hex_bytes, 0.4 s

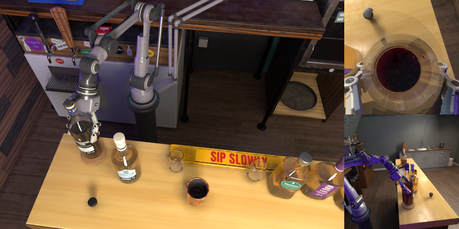R -298 780 480, -19 80 -56, -93 4 37, 75. Camera 928, 0 81 59, 100 -1 0

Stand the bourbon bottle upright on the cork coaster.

7F280E828800800800604
